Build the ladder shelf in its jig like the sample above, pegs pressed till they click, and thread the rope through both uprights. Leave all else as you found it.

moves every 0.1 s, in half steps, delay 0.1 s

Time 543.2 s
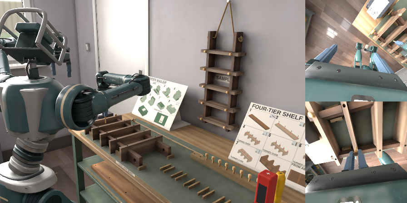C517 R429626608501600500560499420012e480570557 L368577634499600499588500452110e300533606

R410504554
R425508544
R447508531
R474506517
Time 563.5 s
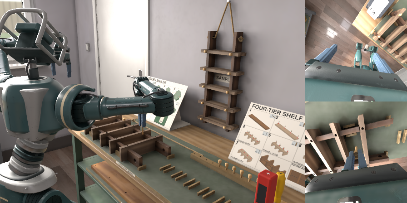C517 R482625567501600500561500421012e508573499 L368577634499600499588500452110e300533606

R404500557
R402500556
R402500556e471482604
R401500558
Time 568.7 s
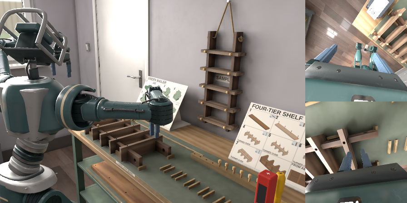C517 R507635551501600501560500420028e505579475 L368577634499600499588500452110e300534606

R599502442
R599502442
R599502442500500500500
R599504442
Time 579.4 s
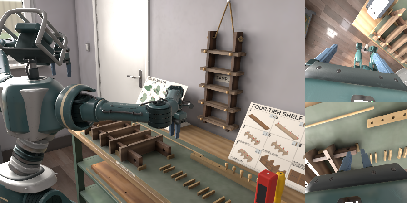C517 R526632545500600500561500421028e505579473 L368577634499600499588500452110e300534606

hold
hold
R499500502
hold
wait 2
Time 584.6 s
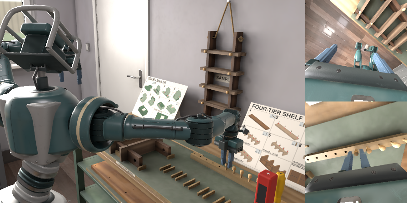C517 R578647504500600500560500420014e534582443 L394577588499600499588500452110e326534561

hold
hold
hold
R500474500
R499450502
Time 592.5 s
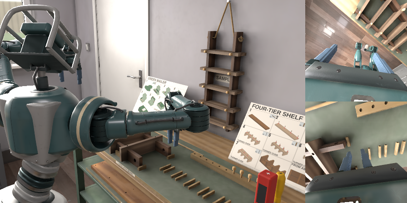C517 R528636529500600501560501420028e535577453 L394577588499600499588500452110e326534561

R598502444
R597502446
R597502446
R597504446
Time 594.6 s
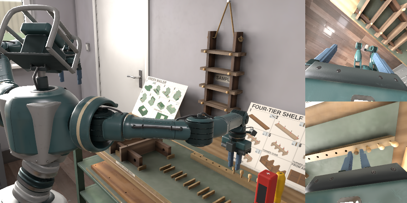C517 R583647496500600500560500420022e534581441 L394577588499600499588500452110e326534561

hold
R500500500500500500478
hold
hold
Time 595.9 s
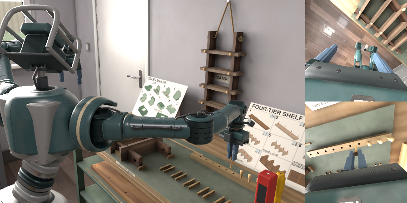C517 R579634501500600500560500420012e534578440 L394577588499600499588500452110e326534561

R426482570500500500500
R419480575e504486533
R418480577
R417478579
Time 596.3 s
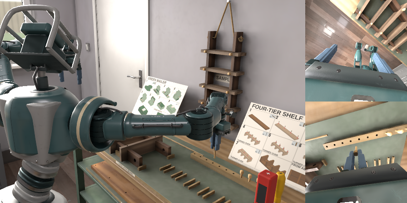C517 R562630516501600500560499420012e534576446 L394577588499600499588500452110e326534561

R417480579
R417482579
R418486577
R417490579e493484568
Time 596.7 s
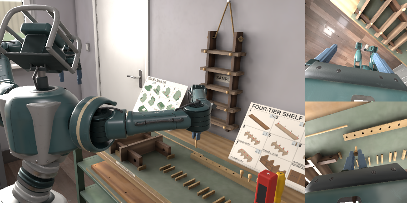C517 R544626532501600500560499420012e534574458 L394577588499600499588500452110e326534561

R416494580
R417498581
R418500580
R418502580
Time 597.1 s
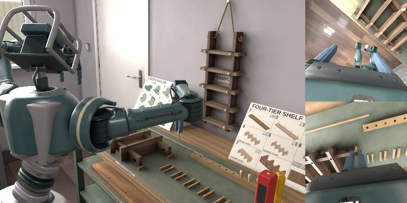C517 R526626549500600500560499420012e531572475 L394577588499600499588500452110e326534561

R416500580
R416500580
R418500580
R418502580
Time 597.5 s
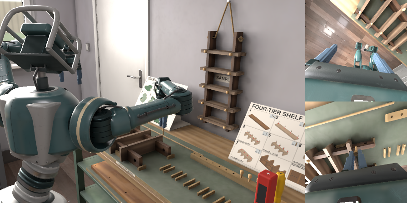C517 R509626566500600500560499420012e522572493 L394577588499600499588500452110e326534561

R416504580
R418506577503500499500
R433506563
R452506546
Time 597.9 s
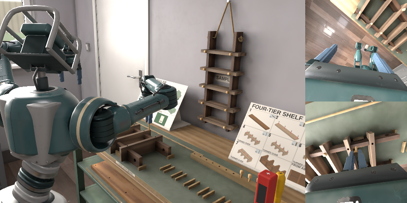C517 R492627582500600500560500420012e509573509 L394577588499600499588500452110e326534561

R476504525
hold
hold
hold
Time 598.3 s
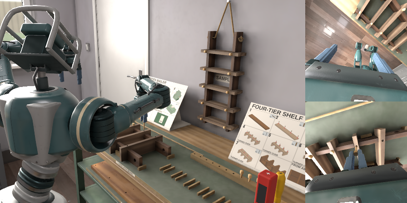C517 R489627585500600501560500420012e506573512 L394577588499600499588500452110e326534561

R499510497
R500522496
R500534496
R501540498
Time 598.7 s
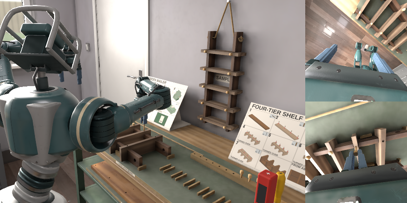C517 R488631584500600501560500420012e507575511 L394577588499600499588500452110e326534561

R500544500
R500542500
R501538498
R501536498
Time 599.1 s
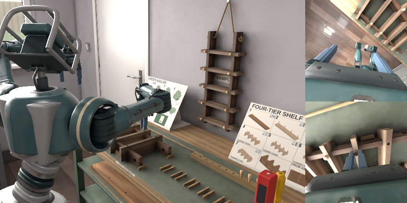C517 R488639585501600501560501420012e507579512 L394577588499600499588500452110e326534561

R501530498497500501500
hold
hold
hold
R501510498498500499516
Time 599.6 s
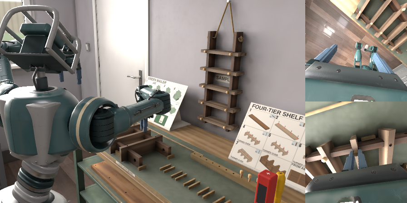C517 R488640585500600501560501420012e507580512 L394577588499600499588500452110e326534561

R501504498
R500502500500500500500
R499494502
R500492500
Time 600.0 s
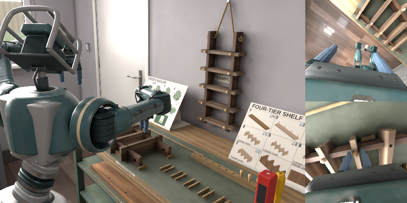C517 R489641584501600501560500420028e507580512 L394577588499600499588500452110e326534561

R500490500
R503476499
R506464494
R518468481e519478483
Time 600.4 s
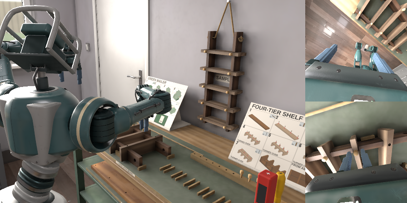C517 R489637584501600501560500420028e507577511 L394577588499600499588500452110e326534561

R535482465e535480465
R554494448
R566500435
R575502428
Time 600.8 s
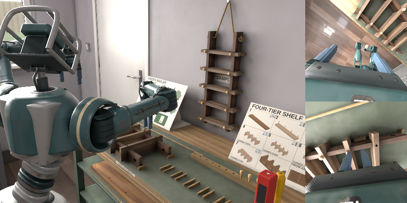C517 R497634576501600501560500420028e517575501 L394577588499600499588500452110e326534561

R577504425
R578504423
R578504423
R577504425
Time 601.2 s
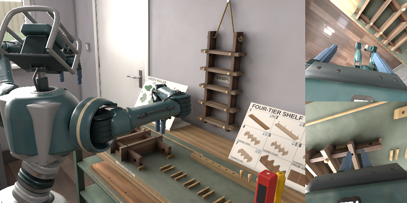C517 R514634560501600501560501420028e528575483 L394577588499600499588500452110e326534561

R577504425
R578502423
R578502423
R577502425
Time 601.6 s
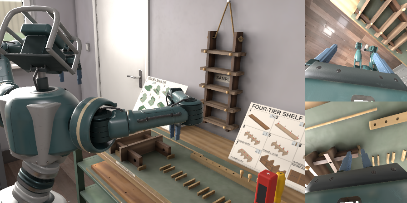C517 R531635544501600501560500420028e533577466 L394577588499600499588500452110e326534561

R577504425497500501500e508500428
R578504423e505500433
R578504423e502500438
R578504423
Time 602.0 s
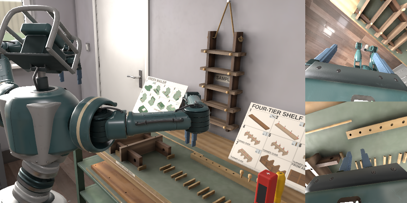C517 R547636527500600500560500420028e535577452 L394577588499600499588500452110e326534561

R579502426
R579502426
R578504423
R578504423
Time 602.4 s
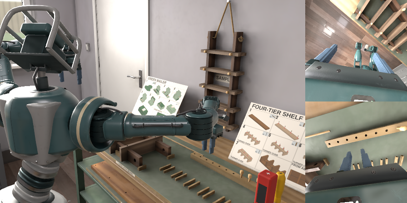C517 R564636511500600500560500420028e534578441 L394577588499600499588500452110e326534561

R579504426
R579508428
R576514431
R563516444
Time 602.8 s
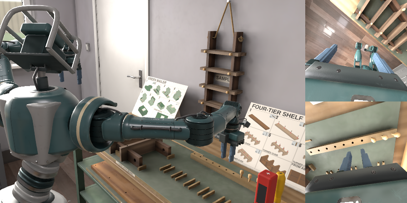C517 R581638495500600500560500420028e533580438 L394577588499600499588500452110e326534561

R547512463
R525508482
R508502495
hold
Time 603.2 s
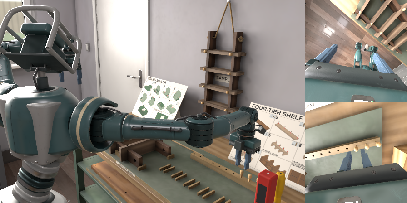C517 R589640489500600500560500420028e534580438 L394577588499600499588500452110e326534561

hold
R500514500500500500494
R500528500
R499534502
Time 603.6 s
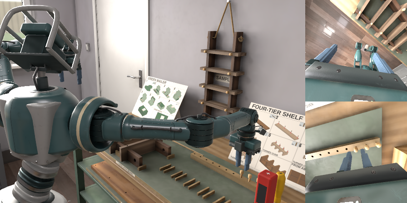C517 R589643489500600500560500420022e534581439 L394577588499600499588500452110e326534561

R497528501
R498516499
R500506500
hold
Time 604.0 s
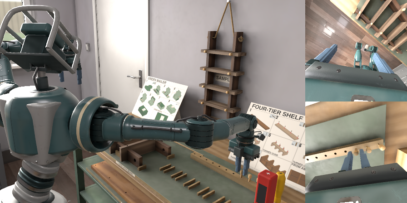C517 R589647489500600500560500420022e534582439 L394577588499600499588500452110e326534561

R500500500500500500478
hold
hold
hold
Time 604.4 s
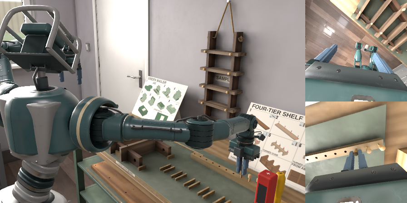C517 R589647489500600500560500420012e534582439 L394577588499600499588500452110e326534561

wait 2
R502474501
R499448502
R487442506
R474450513
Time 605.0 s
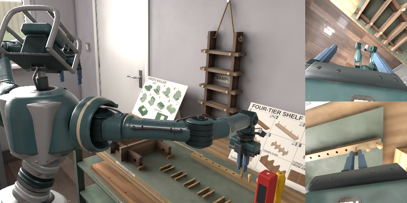C517 R589640489500600500560500420012e533580438 L394577588499600499588500452110e326534561

R453464525e495486485
R431476538
R413482546
R403482550
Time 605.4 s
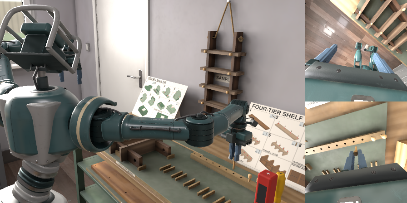C517 R577633495501600500560500420012e533578434 L394577588499600499588500452110e326534561

R401480551
R400480552
R401480553
R401482553
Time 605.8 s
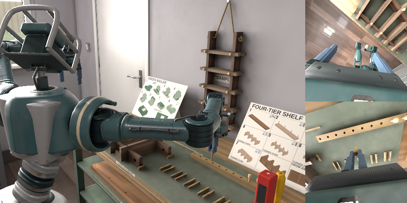C517 R556629506501600500560499420012e533578435 L394577588499600499588500452110e326534561

R399484554e506488534
R399488554e506482541
R400492555
R400498552
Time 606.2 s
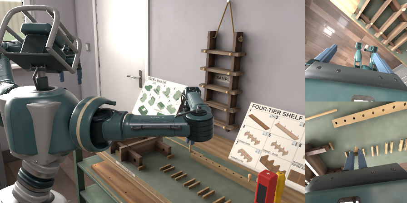C517 R535625517501600500560500420012e534575444 L394577588499600499588500452110e326534561

R400502552
R400500555
R400500555
R399502554e492484581
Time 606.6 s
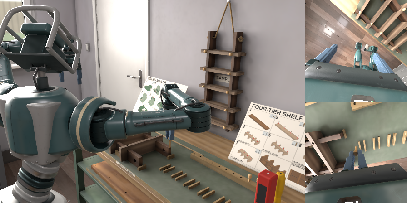C517 R513625528501600500560500420012e534573459 L394577588499600499588500452110e326534561

R400502552
R401500553
R400500555
R400500555
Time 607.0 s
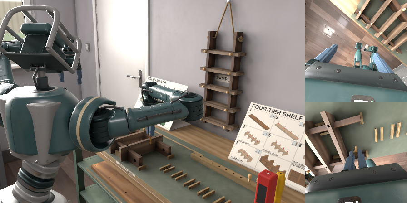C517 R492626540501600500560500420012e529570478 L394577588499600499588500452110e326534561

R401500553
R400500552e449488591
R401502553e441486588
R404504553e438492582
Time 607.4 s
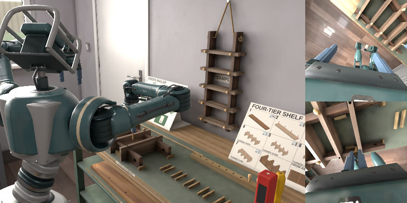C517 R470626551500600500560500420012e519568498 L394577588499600499588500452110e326534561

R421506544e445500565
R442508531
R469506517
hold
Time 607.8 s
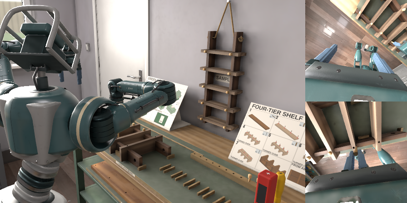C517 R455627559500600500560500420012e509569508 L394577588499600499588500452110e326534561

hold
hold
hold
R501510498
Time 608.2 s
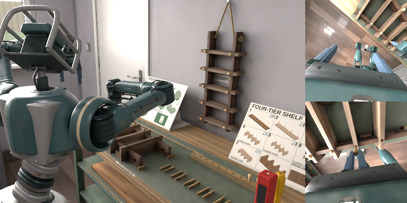C517 R455627559500600500560500420012e509569508 L394577588499600499588500452110e326534561

R501522498502500501500
R501534498
R500540500
R500542500
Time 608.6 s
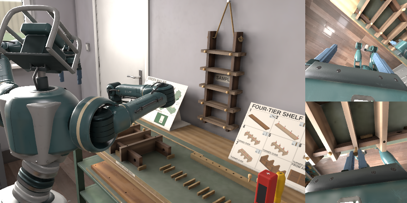C517 R455634559500600501560501420012e510572508 L394577588499600499588500452110e326534561

R500540500
R501540498
R501538498
R501528498
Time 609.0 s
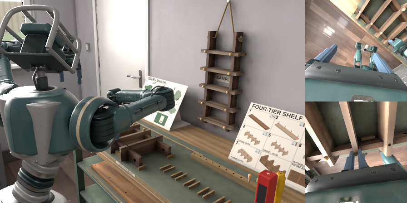C517 R455640559500600502560502420013e510575509 L394577588499600499588500452110e326534561

R501518498
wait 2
R500510500500500500516
R500504500
hold
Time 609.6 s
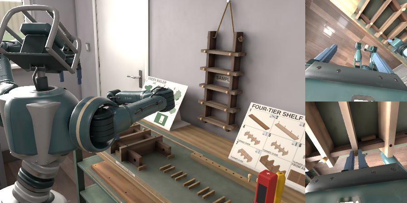C517 R454640560499600502560502420018e510576509 L394577588499600499588500452110e326534561

R501500498
R500494500
R500488500
R503474499
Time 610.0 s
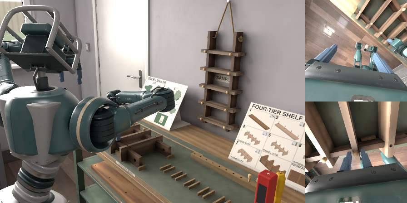C517 R455640559500600501560501420028e510575509 L394577588499600499588500452110e326534561

R509462496
R527468486
R547484475
R571494463
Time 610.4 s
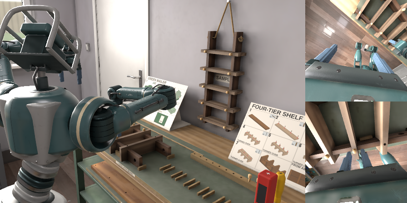C517 R459634557500600502560502420028e514572504 L394577588499600499588500452110e326534561

R588500452
R597502446
R601504443
R601504443
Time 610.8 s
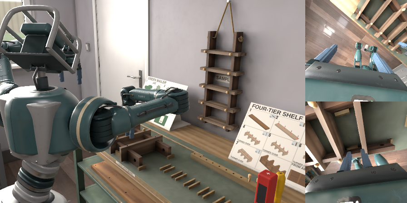C517 R477634547499600502560502420028e527573486 L394577588499600499588500452110e326534561

R601504443e536502403
R601504443e528504405
R600502445e521504406
R600504445
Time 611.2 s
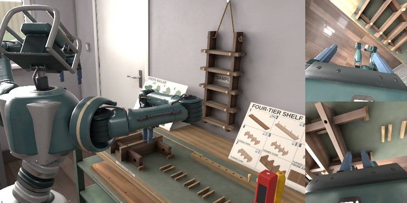C517 R499635535499600502560502420028e533574465 L394577588499600499588500452110e325534561

R601504446
R601502446498500499500
R601502446
R601502446
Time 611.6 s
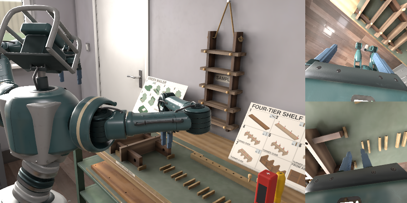C517 R521635524499600501560501420028e534577447 L394577588499600499588500452110e326534561

R602504444
R601504443
R600504445
R601502446
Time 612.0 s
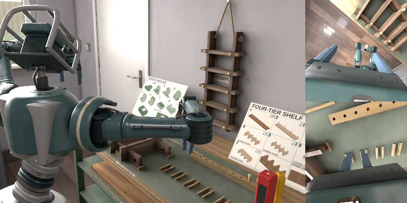C517 R542636512499600501560501420028e533579436 L394577588499600499588500452110e326534561

R601502446
R600502445
R601504443498500499500
R602504444e501494503 Le498500499
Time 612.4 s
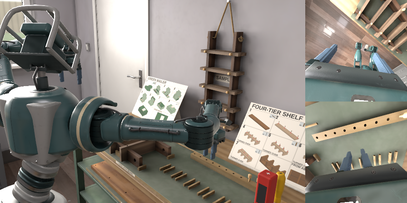C517 R564636500499600501560501420028e532580432 L394577588499600499588500452110e326534561

R601504446
R598506444
R592512443
R576514450
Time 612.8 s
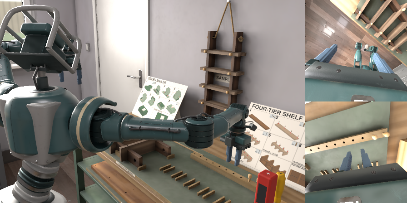C517 R585638488499600501560501420028e533579435 L394577588499600499588500452110e326534561

R555514463
R528510480
hold
hold
